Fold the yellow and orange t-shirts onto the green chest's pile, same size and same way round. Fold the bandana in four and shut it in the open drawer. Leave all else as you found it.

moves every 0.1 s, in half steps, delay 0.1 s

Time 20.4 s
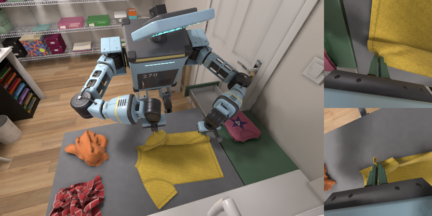C546 R488669372498598520599500512004e413620371 L561686378497597525401500488005e610630425

R495534554490500499500e487512504 L497514528486500500500
R496542547490500499500 L497518525487500499500
R496546535 L497522520492500500500
R497544520501500499500 L497520511
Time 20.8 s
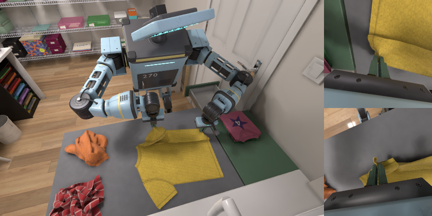C546 R487678385499599512599500512004e410625372 L560690385498599514401500488005e615632431

R501524487510500501500 L499514499507500501500
R505502458518500501500 L503504486516500501500
R508490441520500503500 L504500479518500501500
R505492438518500501500 L503500477518500501500
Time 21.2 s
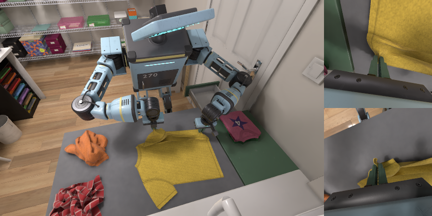C546 R487681381498598521599499512004e411626372 L560692383497598520401499488005e612633428

R508494438517500503500 L503500480518500501500
R508500438517500503500 L501500482517500503500
R508510441517498503500 L501500482516500501500
R507520442516500501500 L503502483516500501500
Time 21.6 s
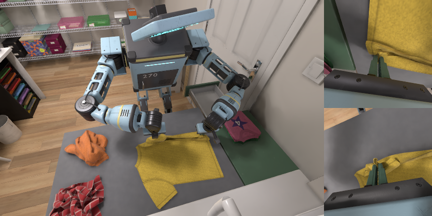C546 R489681369496595532599500512004e416626371 L560692380496595532401499488005e608633424

R507528445516500501500 L501504484516500501500
R505534446514500503500 L501506487514500500500
R505540452513500501500 L503506489513500501500
R504540456511500503500 L501506490513500501500
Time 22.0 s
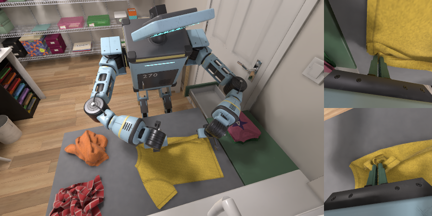C546 R490686357495590543599500512004e426628371 L561692377495590542401500488005e602634419

R503528472507500501500 L500504494
hold
hold
hold
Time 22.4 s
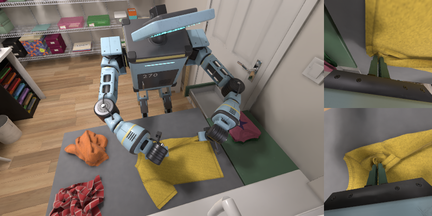C546 R491692351495587549599499512004e434631372 L561693375494588548401500488005e599634417

hold
R501498487499500501508 L501500487500500500508
R503494475497500503513 L503498475500500500513
R503494469496500501500 L503494469499500499500
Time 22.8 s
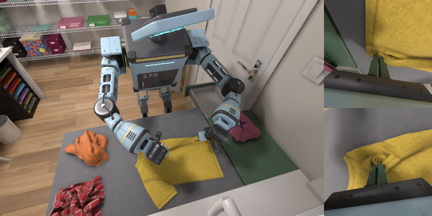C546 R491692350494588548599500512008e435630372 L561693374494588547401500488009e598634416

R501496467494500500504 L503494469496500499504
R504494467490500499500 L503492469490500499500
R504490467487500499504 L504490470487502499504e499482493
R504486470483500497500 L504486470484500499500
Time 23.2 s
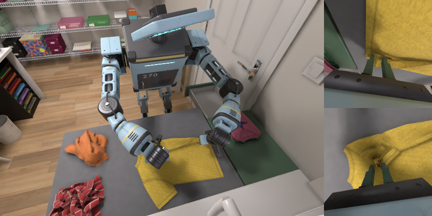C546 R491690343494590544599501512021e440628371 L562692368495589545401500488022e595633413

R504482473483500497504 L504484470484500499503
R504478476482500499500 L503480475484500499500
R504474479480500497503 L500476477484500499503
R503472483483500497500 L503474480484500499500
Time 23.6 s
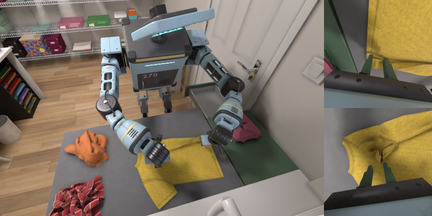C546 R492686337495594532599501512029e438624370 L562689362496594535401500488029e596629413

R500472486483500497503 L504474482487500499504
R501470487483500497500 L501474484487500499500
R501470490483500497500 L500474486486500497500
R501468493484500499500 L501474487484500499500
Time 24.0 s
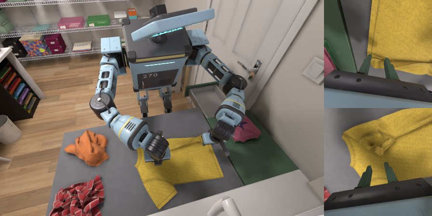C546 R493680334497598520599500512035e433621369 L563683358497597525401500488036e598626413

R500468497484500499500 L501474490486500500500
R500470497484502499500 L501476490487500499500
R501468496486500497503 L501476490487500499503
R500468497487500499500 L501476490487500499500
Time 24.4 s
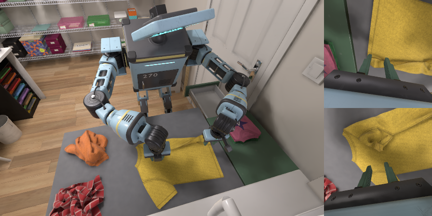C546 R493673332499600506599501512035e427616369 L563677355498599513401500488036e602623415

R500468497487500499500 L501474490486500497500
R500468497487500499500 L500476492484500499500
R499468499487500499500 L501476493486500500500
R500468500487500499500 L503478494487500499500e514484508
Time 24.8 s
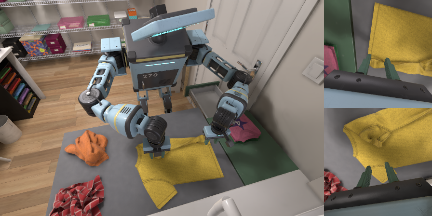C546 R493666332500600497599501512038e424612369 L563671353500600502401500488039e604621417

R501468499486500497503 L500478494487500499503
R500470500486500497500 L500478494487500499500
R500470500487500499500 L500480494487500499500
R501480501 L500488497
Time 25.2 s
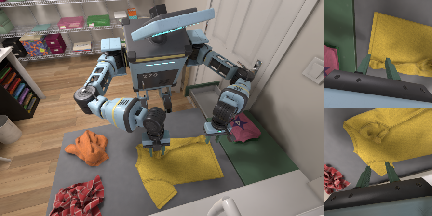C546 R493660332501599488599500512041e421609369 L564667352501600493401500488042e606619418

R500494500 L500496500
R500502500500500500500
hold
hold
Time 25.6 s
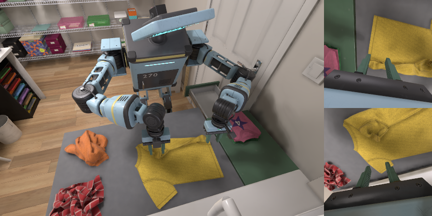C546 R493657332502599484599500512041e421608369 L563665351501600490401500488042e607618419

hold
B501500500
B503500500
B505500500
B506500500
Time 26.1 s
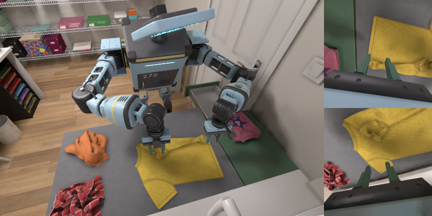C546 R493657331502599484599500512041e421608368 L564665350501600490401500488042e607618418

B507500500
B508500500
B508500500
B509500500
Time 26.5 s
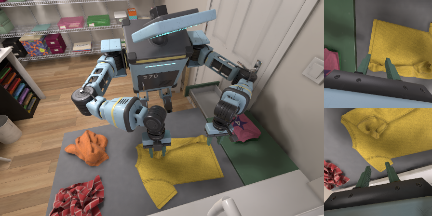C546 R494658328502599484599500512041e421608365 L564665348501600490401500488042e608618415

B510500500
B510500499
B510500499
B511500500
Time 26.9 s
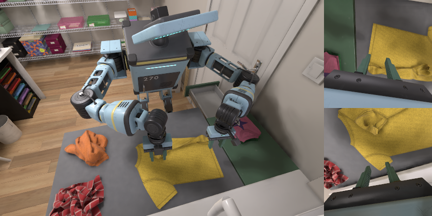C546 R495658324502599485599500512041e422608361 L565666343501600490401500488042e609618411

B511500500
B510500500
B510500500
B509500500
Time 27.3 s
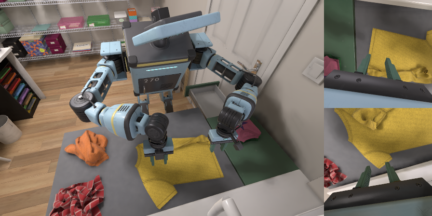C546 R496658319502599485599500512041e423608356 L566666338501600490401500488042e610618406

B509500500
B508500500
B507500500
B505500500
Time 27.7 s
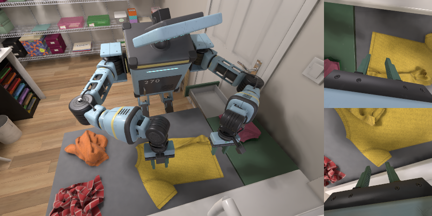C546 R497658316502599485599500512041e424608353 L567666335501600490401500488042e611618403

B504499500
B503499500
B502500500
hold
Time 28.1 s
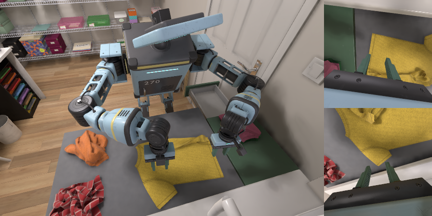C546 R497658314502599485599500512041e424608351 L567665334501600490401500488042e611618401

L501500501
hold
hold
hold
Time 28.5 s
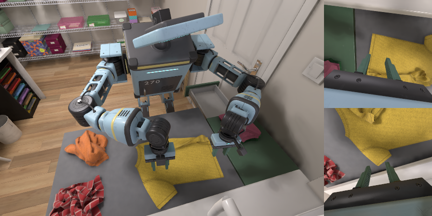C546 R497658314502599485599500512041e424608351 L567665334501600490401500488042e611618401

hold
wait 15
R500510494501508499500 L501508496500514500500
R500520489503518500500 L504516493501526499500
R501526487504522499500 L506520491501532499500
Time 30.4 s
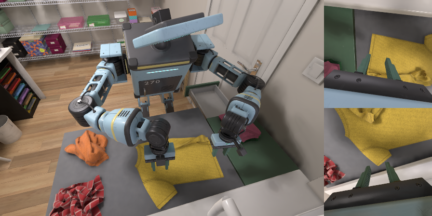C546 R497658314502599485600500510041e425609351 L567666333501600490400500492042e611619401

R503524486503520497497 L506518491501532499497
R500524486501520499500 L506518491501532499500
R500524486503520500500 L503518492501532499500
R501524487504520499500 L504518490501532499500
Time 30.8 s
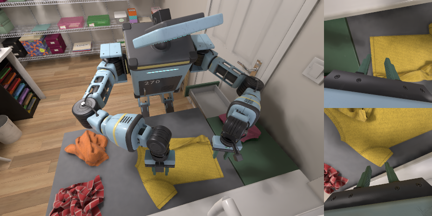C546 R497664310500599487600499492038e428612351 L569671332500600492402501519039e610621400

R501524487503522497500 L504518490501532499500
R501524487503522497500 L506520491501532499500
R501526487504520499497 L506520494501532499497
R500526486503520500500 L507518493501532499500
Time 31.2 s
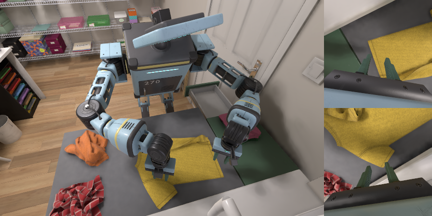C546 R497669308500599489598498478038e430614351 L570674330499600493408501539039e609622400

R500524486501520499500 L506518491501532499500e494498494
R501524487503520497500 L504518490501532499500
R501524487504520499500 L504518490500532497500
R503524486503522500500 L506518491501532499500
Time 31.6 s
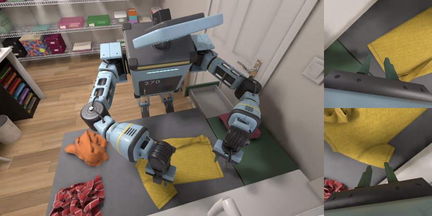C546 R497674305499600492593498464035e433617351 L571678328498600495420502560036e608622399

R503524486501522499500 L507518493501530499497
R500524486503520497497 L506518491501530499500
R500524486504520499500 L504520490501532499500
R501524487503520500500 L504518490501532499500
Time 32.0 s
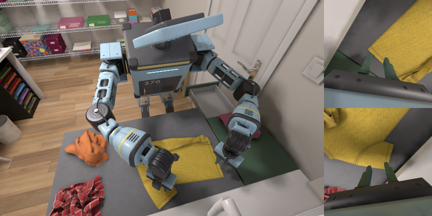C546 R498680302499600495585498448032e438620352 L572683326498600497439501579033e605624397

R501524487501520499500 L507518493501532499500
R501524487503520497500 L507518493500532497500
R500524486504522499500 L506518491500532497497
R501526487503522500500 L506520491501532499497
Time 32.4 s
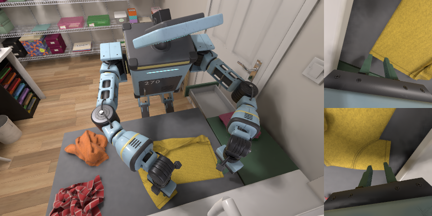C546 R498685299499600497577499437032e441622352 L573686325499600498457501590033e603625396

R503524486501520499497 L506520491501532499500
R503524486503520497500 L506518491501532499500
R501522487503520497500 L506516491501530499500e489498494
R500516494 L503510494501518499500
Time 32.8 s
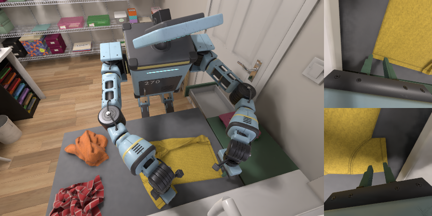C546 R498690296500600500565500424029e449625354 L575691323500600500483500599030e600626394

hold
R500500500
hold
hold
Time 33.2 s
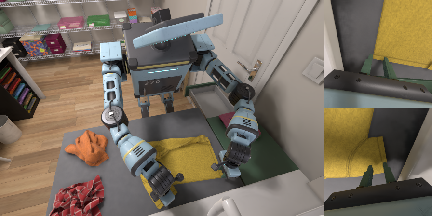C546 R498692295501600500563499422029e449625354 L575692322500600500488500599030e599626394

hold
R501518496 L496518504
R501534493 L492534509
R501528496501500501500 L494528509
hold
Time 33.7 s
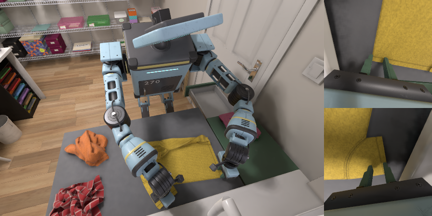C546 R498695295501600500563499422029e452627355 L574695323500600501488500599030e599628394

hold
hold
R500502500
R500504500 L500504500
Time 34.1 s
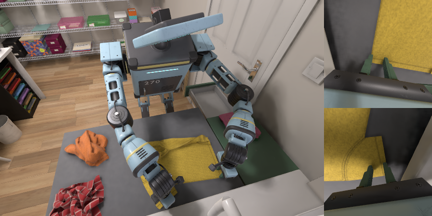C546 R498696294500600500563500422029e454627356 L574696323500600500488500599030e599628394

R500506500 L500506500
R500506500 L499506499
R500508500 L500508500
R500508500 L500508500
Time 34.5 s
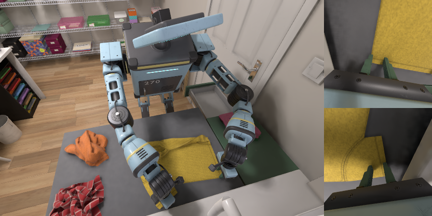C546 R498697294500600500563500422029e454627356 L574697323500600500488500599030e599629394

R500508500
hold
R499508501500500500495 L500508500500500500494
hold
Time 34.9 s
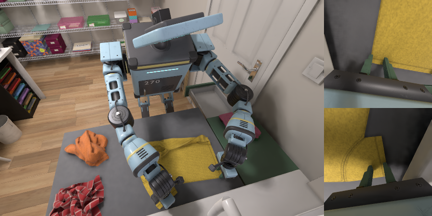C546 R498697294500600500563500422029e455627356 L574697323500600500488500599030e599629394

R497508503500500500495 L499506501499500501496
R497508503 L500506503
R497508503500500500496 L500508503500500500495
R496506504 L499508504
